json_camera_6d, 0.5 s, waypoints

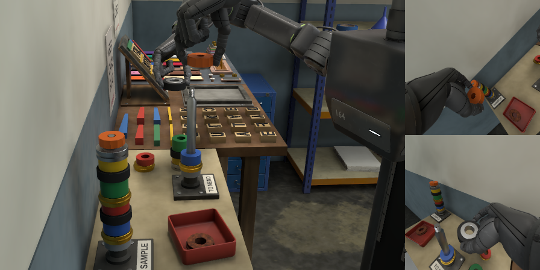R -62 -114 954, 19 96 -19, -93 12 -34, 29, tips 12 10 104, 13 66 105, 6 37 53, -8 34 48, -18 34 44. L -4 -113 657, -3 92 39, 100 3 1, 20, tips 13 -16 104, 12 -61 105, 5 -37 53, -8 -36 47, -18 -35 42. Base. Camera 1346, 3 -92 -39
{"right": {"position": [-0.062, -0.114, 0.954], "rotation": [0.303, -0.236, -0.923, -0.934, 0.117, -0.336], "gripper": 0.029, "thumb": [0.012, 0.010, 0.104], "index": [0.013, 0.066, 0.105], "middle": [0.006, 0.037, 0.053], "ring": [-0.008, 0.034, 0.048], "little": [-0.018, 0.034, 0.044]}, "left": {"position": [-0.004, -0.113, 0.657], "rotation": [0.004, -0.385, 0.923, 1.000, 0.026, 0.006], "gripper": 0.020, "thumb": [0.013, -0.016, 0.104], "index": [0.012, -0.061, 0.105], "middle": [0.005, -0.037, 0.053], "ring": [-0.008, -0.036, 0.047], "little": [-0.018, -0.035, 0.042]}, "base": [0.000, 0.000, 0.000]}

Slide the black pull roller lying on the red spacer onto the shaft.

{"right": {"position": [-0.020, -0.126, 0.889], "rotation": [0.297, -0.240, -0.924, -0.936, 0.120, -0.332], "gripper": 0.013, "thumb": [0.015, 0.032, 0.100], "index": [0.014, 0.043, 0.100], "middle": [0.006, 0.037, 0.053], "ring": [-0.008, 0.035, 0.047], "little": [-0.018, 0.034, 0.043]}, "left": {"position": [-0.004, -0.114, 0.657], "rotation": [0.004, -0.384, 0.923, 1.000, 0.026, 0.006], "gripper": 0.006, "thumb": [0.014, -0.038, 0.098], "index": [0.016, -0.039, 0.098], "middle": [0.005, -0.037, 0.053], "ring": [-0.008, -0.035, 0.048], "little": [-0.018, -0.034, 0.043]}, "base": [0.000, 0.000, 0.000]}
